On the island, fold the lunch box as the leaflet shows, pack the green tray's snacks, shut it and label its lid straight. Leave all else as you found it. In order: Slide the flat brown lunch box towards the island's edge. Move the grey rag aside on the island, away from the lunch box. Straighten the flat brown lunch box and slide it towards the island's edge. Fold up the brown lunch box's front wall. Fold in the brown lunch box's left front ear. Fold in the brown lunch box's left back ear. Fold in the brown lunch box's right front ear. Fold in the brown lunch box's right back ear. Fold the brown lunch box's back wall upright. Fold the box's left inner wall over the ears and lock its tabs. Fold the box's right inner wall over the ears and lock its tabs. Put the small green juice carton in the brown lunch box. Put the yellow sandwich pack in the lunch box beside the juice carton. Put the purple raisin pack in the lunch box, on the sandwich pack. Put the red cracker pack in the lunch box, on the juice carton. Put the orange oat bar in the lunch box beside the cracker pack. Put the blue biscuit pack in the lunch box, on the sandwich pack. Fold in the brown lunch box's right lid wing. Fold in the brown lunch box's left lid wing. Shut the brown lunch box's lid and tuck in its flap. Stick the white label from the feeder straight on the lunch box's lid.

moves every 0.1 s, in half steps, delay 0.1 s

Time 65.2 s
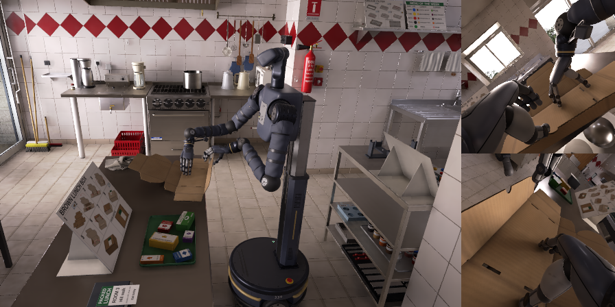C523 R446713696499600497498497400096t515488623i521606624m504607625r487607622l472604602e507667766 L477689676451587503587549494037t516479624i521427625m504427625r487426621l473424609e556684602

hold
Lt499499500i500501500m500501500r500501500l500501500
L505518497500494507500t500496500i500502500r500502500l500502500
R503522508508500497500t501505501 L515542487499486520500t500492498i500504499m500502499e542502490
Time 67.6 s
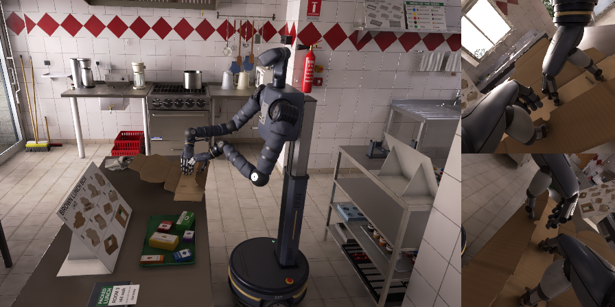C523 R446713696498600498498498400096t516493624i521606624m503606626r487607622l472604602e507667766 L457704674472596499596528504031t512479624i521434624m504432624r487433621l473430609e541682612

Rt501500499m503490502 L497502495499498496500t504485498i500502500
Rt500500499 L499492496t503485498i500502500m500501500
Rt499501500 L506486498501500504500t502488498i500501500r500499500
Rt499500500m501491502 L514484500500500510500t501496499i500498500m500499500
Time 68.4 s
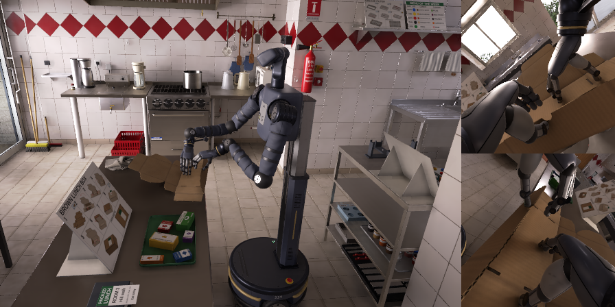C523 R446713696498600498498498400096t517492623i521606624m505606625r487607622l472604602e507667766 L466697673461592498592539504036t515479624i521427625m504428625r487427622l473425609e549684608

Rm501492503 L536472499500500517500
L523456501500500514500
Rm500492503 L510460500t500499500
L501482502t500497500
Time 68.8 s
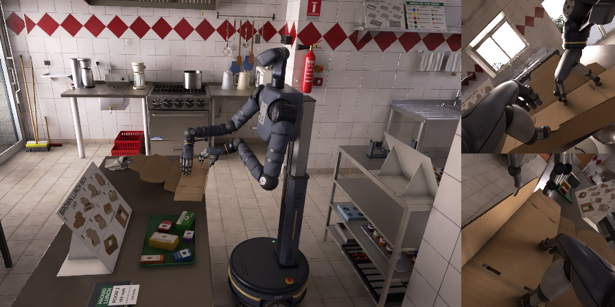C523 R446713696498600498497498400096t515492623i521606624m505606626r487607622l472604602e507667766 L472689673452588498588548504040t515482625i521427625m504427625r487427622l473425609e553684607

hold
hold
Rm500492502
hold
hold
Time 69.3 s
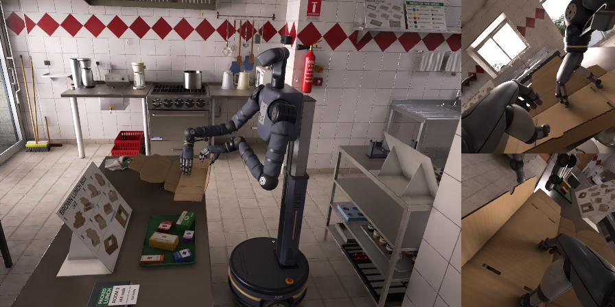C523 R446713696498600498498498400096t515492623i521606624m504606625r487607622l472604602e507667766 L472689673452588498588548504038t515480625i521427625m504427625r487427622l473425609e553684607

L494502499
Rm500492502
hold
hold
hold
Rt500501500
hold
Rm500493502
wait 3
Rt500500501
Rt501500501m499493503
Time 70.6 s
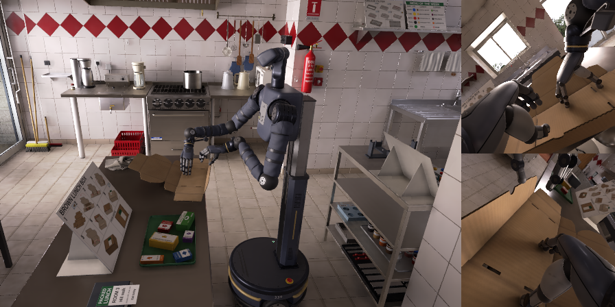C523 R446713696498600498498498400096t515492623i521606624m504606625r487607622l472604602e507667766 L471689673452588498588548504038t515480625i521427625m504427625r487427622l473425609e553684607

hold
hold
hold
hold
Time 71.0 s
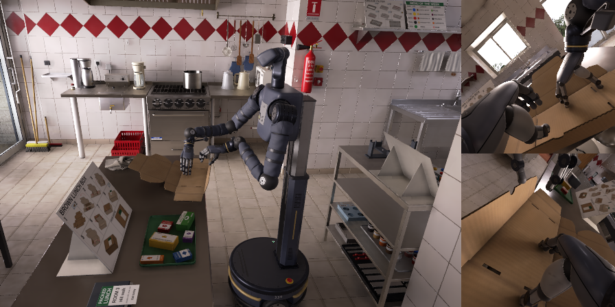C523 R446713696498600498498498400096t515492624i521606624m504606626r487607622l472604602e507667766 L472689673452588498588548504038t515480625i521427625m504427625r487427622l473425609e553684607

Rt501500500
hold
hold
Rm500493502
hold
hold
hold
Rm499494502
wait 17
Rm500495501
hold
hold
hold
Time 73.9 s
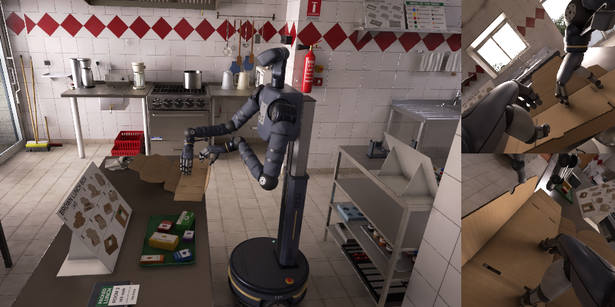C523 R446713696499600499498499400096t516492624i521606624m504606624r487607622l472604602e507667766 L471689673452588498588548504038t515480625i521427625m504427625r487427622l473425609e553684607

Rm499495503 L497502500
hold
Rt501499499
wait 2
Rt502500500
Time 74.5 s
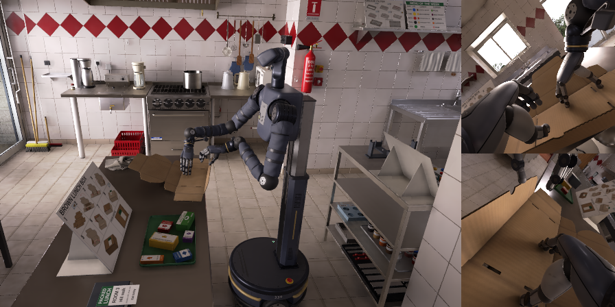C523 R446713696498600498498498400096t516492623i521606624m504607625r487607622l472604602e507667766 L472689673452588498588548504038t515480625i521427625m504427625r487427622l473425609e553684607

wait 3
Rm500494502
Rm500494503
L498502497500502500500t500502500i500498500m500497500r500497500l500497500
Rt501500500 L502498482501506502500
L509496467501512502500t500504500i500496500m500496500r500496500l500496500
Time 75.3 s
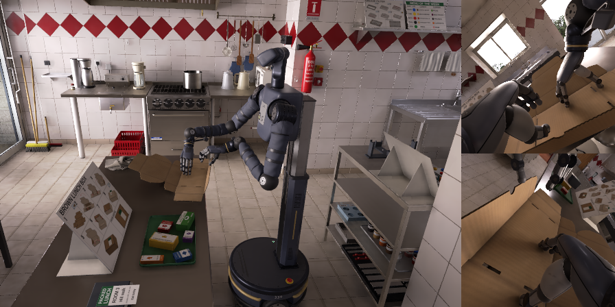C523 R446713696498600498498498400096t516492623i521606624m504607626r487607622l472604602e507667766 L472688671451587499587549502041t515481625i521425626m504425625r487424622l473423609e554684604

Rm499493502 L511496460502516499500t500504500i500496500m500497500r500497500l500497500e509480430
L510500459502516499500t500504500i500496500m500497500r500497500l499497500e510476427
L507504458503514500500t500504500i500496500m500496500r500496500l499496500e516472428
L507510461501514502500t500504500i500497500r500496500l500496500e518468429
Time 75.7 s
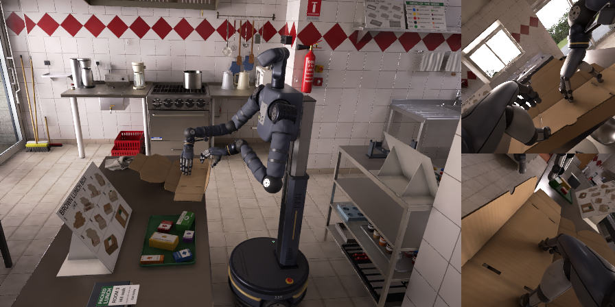C523 R446713696498600498498498400096t516491623i521606624m504606625r487607622l472604602e507667766 L475688663451587506587549493050t515486625i521420626m504421625r487420622l472418609e557679589

Rt500501500 L504514461502516503500t500504500i500496500m500496500r500495500l500495500
L503518459502516503500t500504500i500496500m500496500
L500522458502516506500t500505500i500495500m500495500r500496500l500497500
L497522461503516508500i500496500m500496500r500496500l500497500
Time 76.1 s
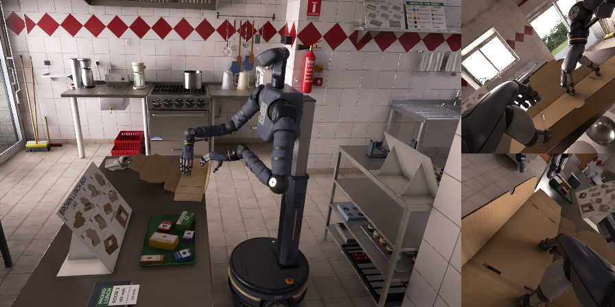C523 R446713696498600498498498400096t516492622i521606624m504606625r487607622l472604602e507667766 L477691655449585512584552483060t515491625i521415626m504415625r487415622l472413609e562670575

L495524462503516508500t500505500i500496500m500495500r500495500l501499500
Rm499494502 L494526463502514506500t500505500i500495500m500495500r500495500l500496499
L492528461500516507500t500505500m500495500r500496500l500496498
L491528460501518509500t500505500i500495500m500495500r500495500l499494498
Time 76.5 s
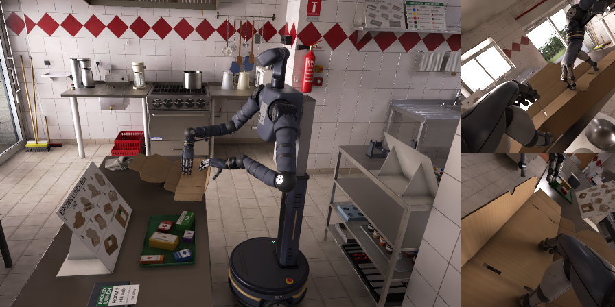C523 R446713696498600498498498400096t516492622i521606624m504607625r487607622l472604602e507667766 L476696647446582520578557474072t515497625i521410626m504409625r487409622l473408608e567663565

L489530459504520509500t500504500i500496500r500496500
Rt499500500 L485532461504522509500t500504500i500496500m500496500r500496500l500497499
L477532467503522508500l500498499
L467526477502520506500
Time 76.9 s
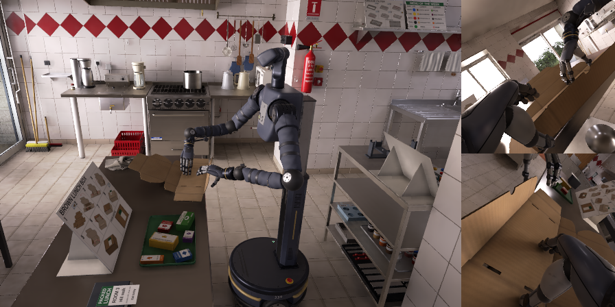C523 R446713696498600498498498400096t516491622i521606624m504606625r487607622l472604602e507667766 L473702639445578530569563464082t515502625i521405626m504404625r487404622l472404606e573660564

L456510487501516502500
L448494495499516498500
L444486507497524495500
L445486516494530492500t500501500r500503500l500501501
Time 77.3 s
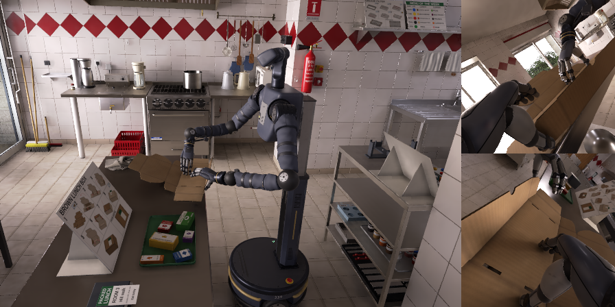C523 R446713696498600498498498400096t515492622i521606624m504607625r487607622l472604602e507667766 L464702638450578537563563453084t515503625i521404626m504404625r487404622l472404607e562658561

L453488523494530492500t500493501i500503500m500502500r500505500l500503501
L461492532493528493500t500483501i500508501m500505500
L471496539493530493500t500471500i500513501m500508500
Rm500494501 L477496543493530493500t500475500i500511501
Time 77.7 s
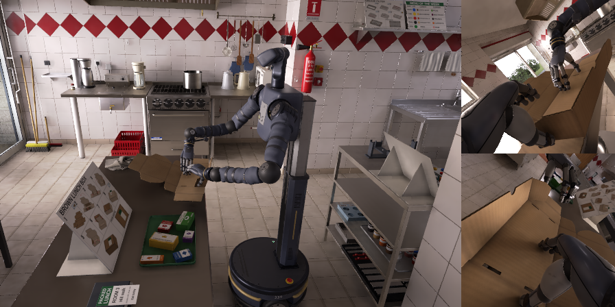C523 R446713696498600498498498400096t516491622i521606624m504606625r487607622l472604602e507667766 L457700645463582543553557437063t516489626i521413626m504409625r487409622l473407608e541648559

L486500546494528495500t501480498i500509500m500504500e437482518
L494504548494528495500t500494500i500502500m500501500e447490522
Rm500494502 L506508550492528496500t499519499i500495499m500502500r500505500l500504502e450490523
Rm500493503 L510508549492528496500t499519499i500499499m500507500r500510500l500509501e453488523
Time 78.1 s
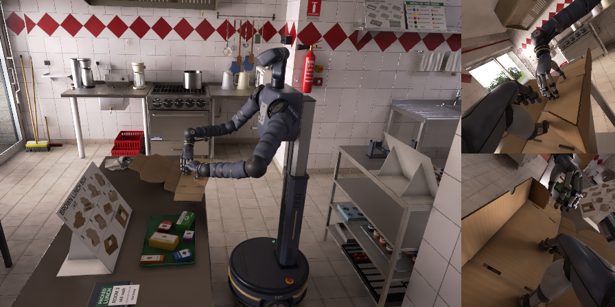C523 R446713696499600499498498400096t516491622i521606624m504606624r487607622l472604602e507667766 L457700655475586545541551424048t515479625i521418626m504413625r487410622l472408608e529644563

L519512545489530495500t500520498i500498499m500503500r500505500l500504501e454486522
Rm500493503 L523512540487532495500t501511498m500502500r500502500l500502500e454482522
L527514535485532493500
Rm500493503 L528514529484532494500t501502500
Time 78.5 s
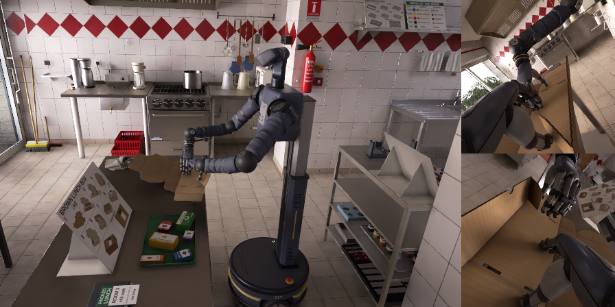C523 R446713696499600498498498400096t516491622i521606624m504607625r487607622l472604602e507667766 L462703664489590541523543413066t514498623i521416626m504417625r487416622l473414609e519641568

L530516525482532495500t501499500
L527514520483528497500t502497500
L515508511490516497500t502495500
L501502502499502498500t502494501
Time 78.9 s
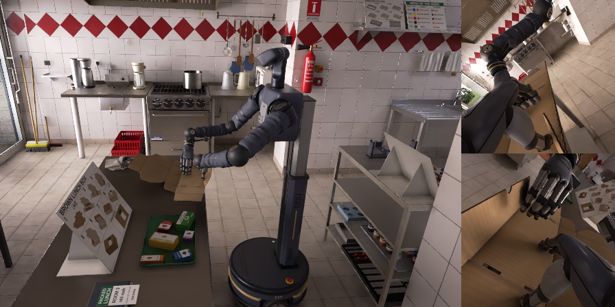C523 R446713696499600498498498400096t516492622i521606624m504607625r487607622l472604602e507667766 L469706668498595532507532406064t515496623i521416626m504417625r487416622l473414609e512637572

L484496491508488501500t501495501
L473490482514478502500t501495501
L470488477517472503500
L470488477517470503500t501497500
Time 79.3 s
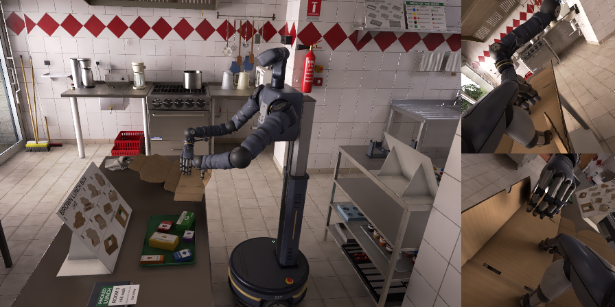C523 R446713696498600498498498400096t516491622i521606624m504607625r487607622l472604602e507667766 L464703665491592539519540410059t515490624i521416626m504417625r487416622l473414609e517639569

Rm499493503 L471488472515472504500
L470484467512472504500
L474478462511472502500t499500500
L476474458510474503500t499501500
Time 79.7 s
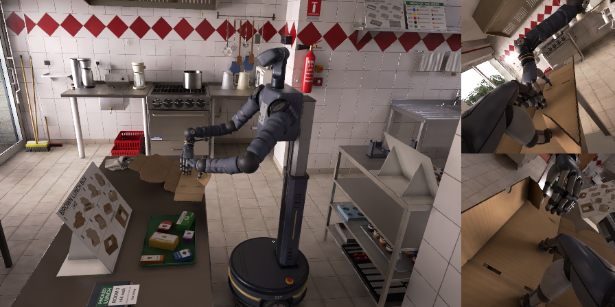C523 R446713696498600498498498400096t516492622i521606624m504607626r487607622l472604602e507667766 L458699658480587545535549420057t516489624i521416626m504417625r487416622l473414609e525642564

L483470455507476503500
L491466455505476504500
L496462456505476504500
L501466463507480503500
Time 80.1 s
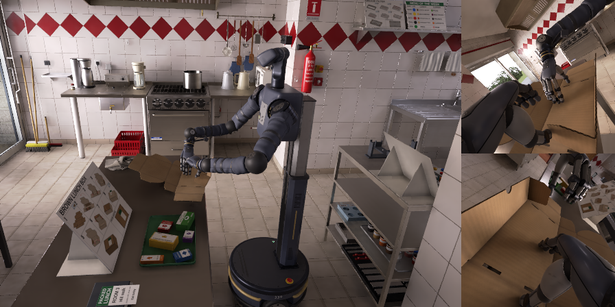C523 R446713696498600498498498400096t516492622i521606624m504607626r487607622l472604602e507667767 L457691649469584544548554430058t515489624i521416626m504417625r487416622l473414609e533637557

L500480478504488502500
Rm500493502
hold
hold
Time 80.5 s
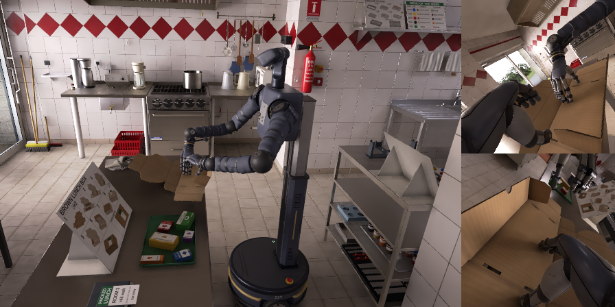C523 R446713696498600498498498400096t515491622i521606624m504606626r487607622l472604602e507667767 L457688646466583544551556434058t515489624i521416626m504417625r487416622l473414609e536636555

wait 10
Rm499493502
hold
hold
hold
hold
hold
Rm500493502
hold
hold
hold
hold
hold
Rt500501500
hold
hold
hold
hold
hold
hold
hold
hold
Rm500493503
hold
hold
hold
hold
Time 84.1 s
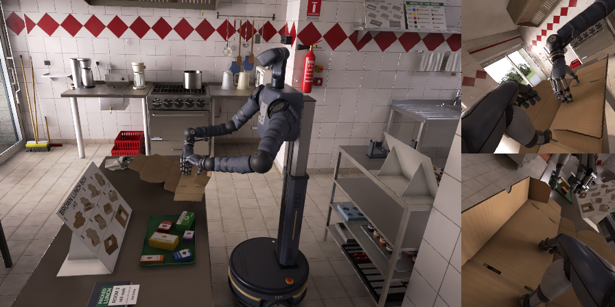C523 R446713696498600498498498400096t516492622i521606624m504607625r487607622l472604602e507667766 L457688646466583544551555434058t515489624i521416626m504417625r487416622l473414609e536636555

hold
hold
Rm499492502
hold
hold
hold
hold
hold
hold
hold
hold
Rm500492503
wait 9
Rm500492502
hold
hold
L492502496m500499500
L470506477506494505500
L445512456512486511500t500501500r500499500l500499500
Rm499492502 L425524442515482514500
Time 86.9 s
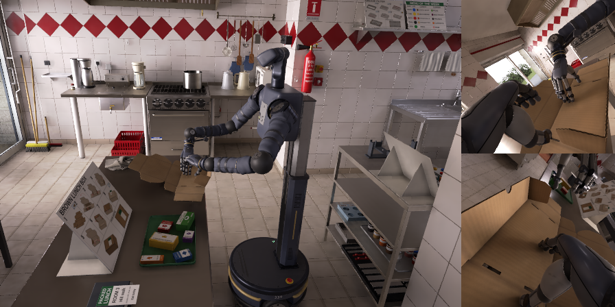C523 R446713696499600498498498400096t516492622i521606624m504607625r487607622l472604602e507667766 L453689643462581545551559437058t515490624i521416626m504416625r487416622l473414609e540644557

L413528442516482516500t500502500i500499500m500499500l500499500
Rt501500500 L407534448516482516500
L403536453514482517500r500499500l500499500
L404538457514482517500i500499500
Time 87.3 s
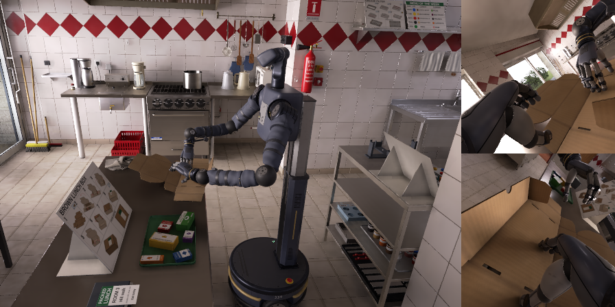C523 R446713696498600498498498400096t515492622i521606624m504606625r487607622l472604602e507667766 L434694631448570548550571451061t515491624i521416626m504415625r487415622l473413609e541663571

L409540464516480516500
L422540476515482514500
Rm500493503 L440540491511486512500
L467536506505492507500
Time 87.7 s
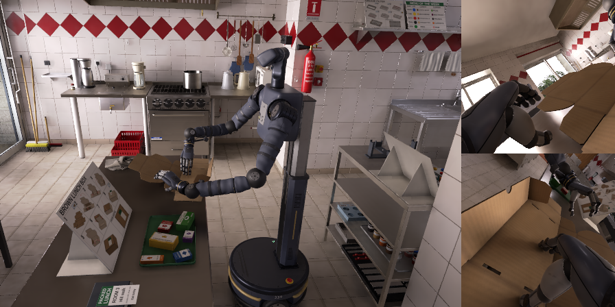C523 R446713696498600498498498400096t516491622i521606624m504606625r487607622l472604602e507667766 L417702624434558548547582466061t515491624i521415626m504415625r487414622l473412609e531670590

L489528515
L497516519
L498506526
L498504528
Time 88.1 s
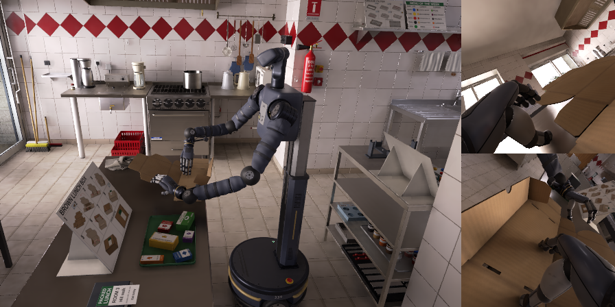C523 R446713696498600498498498400096t516492622i521606624m504606625r487607622l472604602e507667766 L415706627432556547546583468061t515491624i521415626m504415625r487414622l473412609e529672595

L500504527
L500500524
L500494522499502498500
L501486516497506495500t501501501
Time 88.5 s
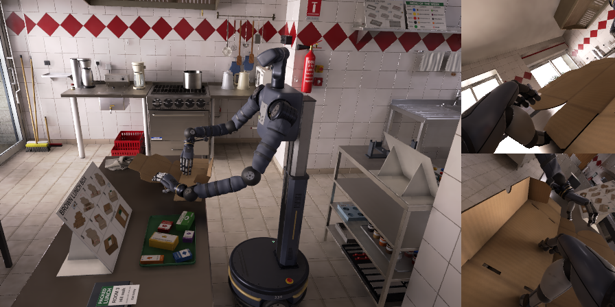C523 R446713696498600498498498400096t516492622i521606624m504606625r487607622l472604602e507667766 L415706632432556547546583468062t513492624i521415626m504415625r487414622l473412609e530673595

L506476515495512493500
L508466521492518489500t505498501
L508460529489524484500t506497501
Rm499494502 L507460534486526483500t507496501
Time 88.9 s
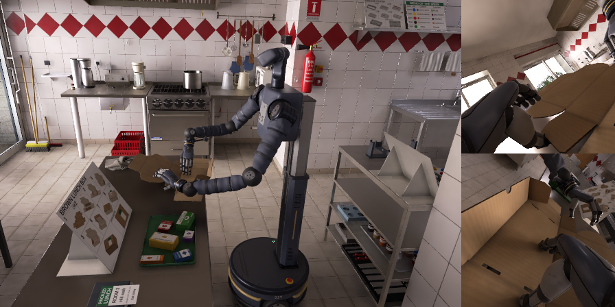C523 R446713696498600498498498400096t516492622i521606624m504606625r487607622l472604602e507667766 L417700635441563550548577458065t511495624i521415626m504415625r487414622l473412609e529666585

L506466537486526483500t506496500
L504472541484522484500
L504478544482520485500t503497500
L502484548482518485500t501498500
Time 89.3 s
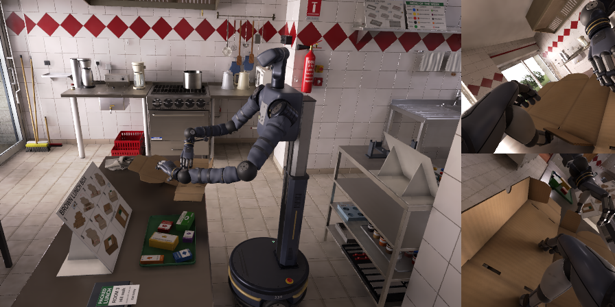C523 R446713696498600498498498400096t516492622i521606624m504606625r487607622l472604602e507667766 L420693644458575551547566441062t517492625i521415626m504415625r487414622l473412609e520654578

L499490547482516485500
L498498550484516487500t500498500
L496506549482516488500t500498500
L494512551482516488500t499498500
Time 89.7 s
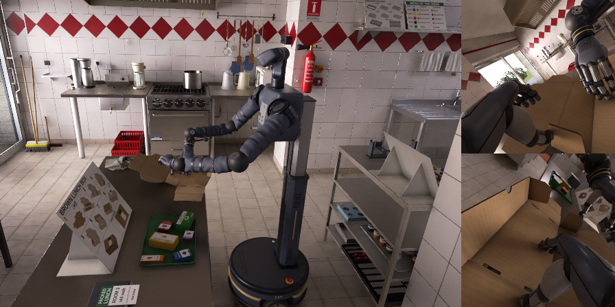C523 R446713696498600498498498400096t516492622i521606624m504606625r487607622l472604602e507667766 L421692654472585545545553428061t517491625i521415626m504415625r487414622l473412609e509644580

L492518547480514489500
L491526546480514489500
L487530541481514491500
Rm500494502 L486536536488510494500t500499500
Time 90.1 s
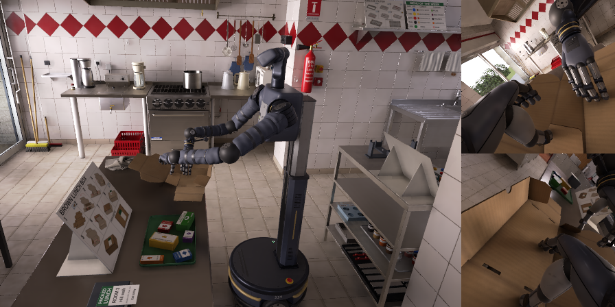C523 R446713696498600498498498400096t516492622i521606624m504606625r487607622l472604602e507667766 L421696664484592535540539417061t516491625i521415626m504415625r487414622l473412609e500639591

L486538529
Rt499500500 L490526517499502498500
L494508502500500500500t500500499
L500484483504496502500
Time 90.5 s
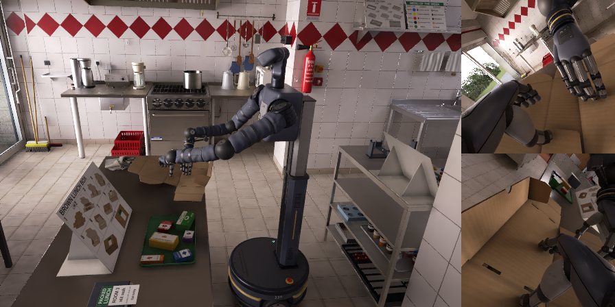C523 R446713696499600498498498400096t516492622i521606624m504606625r487607622l472604602e507667766 L419702669487594532537534414061t516491625i521415626m504415625r487414622l473412609e498641598

L506468467508492504500
L508464455515488507500t499501500
L507470451519486509500
L505478448520484511500
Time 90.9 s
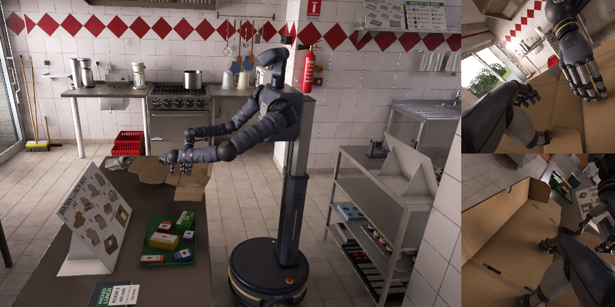C523 R446713696498600498498498400096t516492622i521606624m504606625r487607622l472604602e507667766 L421695662480591538541542419061t515491624i521415626m504415625r487414622l473412609e504641585

L501486446520484511500
L499496442522484511500
L495502445521484512500
L495504465513488508500
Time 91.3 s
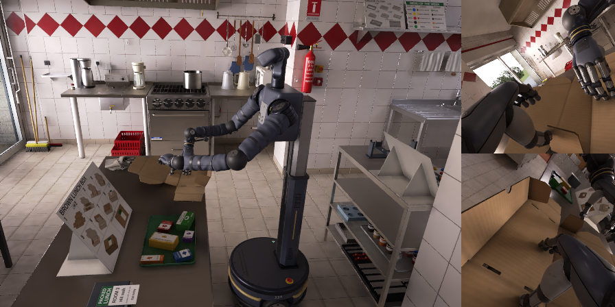C523 R446713696499600498498498400096t516492622i521606624m504606625r487607622l472604602e507667766 L421692650468582548546558432061t515491624i521415626m504415625r487414622l473412609e516649577

hold
hold
L497504502
hold
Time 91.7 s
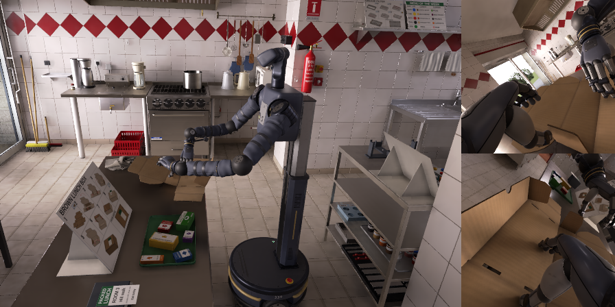C523 R446713696499600498498498400096t516492622i521606624m504606625r487607622l472604602e507667766 L421692647464579549547561436061t515491624i521415626m504415625r487414622l473412609e517650577

hold
L497504500
hold
hold
Rm499494503
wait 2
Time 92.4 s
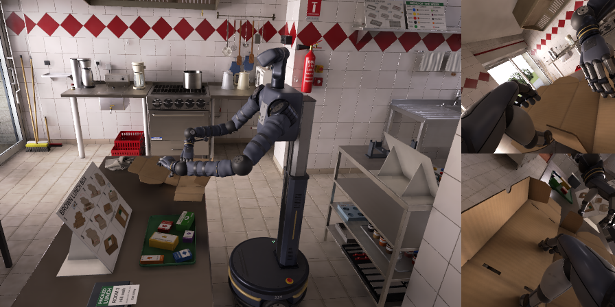C523 R446713696498600498498498400096t516492622i521606624m504606625r487607622l472604602e507667766 L421692647464579549547561436061t515491624i521415626m504415625r487414622l473412609e517651577

hold
hold
hold
hold
Rm500494502
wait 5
Rt500500501
hold
hold
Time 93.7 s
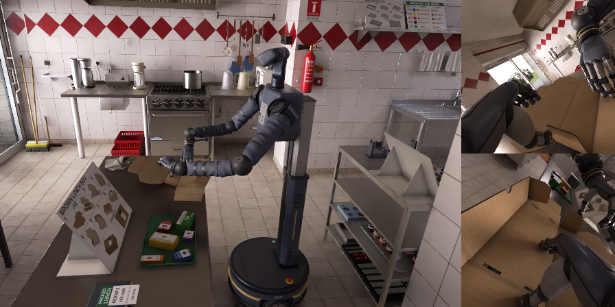C523 R446713696498600498498498400096t516492623i521606624m504606625r487607622l472604602e507667766 L421692647464579549547561436061t515491624i521415626m504415625r487414622l473412609e517651577

Rm499494501
Rt500500499
hold
hold
Rm500494503
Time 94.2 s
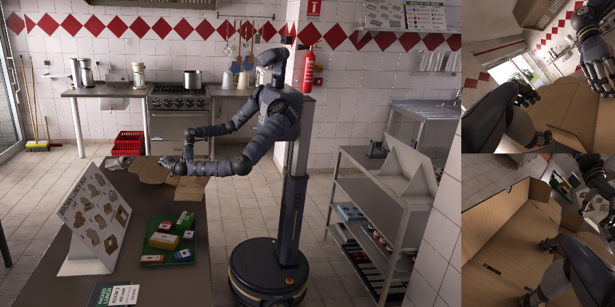C523 R446713696499600498498498400096t516491622i521606624m504606624r487607622l472604602e507667766 L421692647464579549547561436061t515491624i521415626m504415625r487414622l473412609e517651577

hold
hold
hold
hold
hold
Rt501500500
hold
hold
hold
Rm499493503
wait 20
Rm500493502
hold
hold
hold
hold
hold
hold
Rm499493502
hold
hold
hold
hold
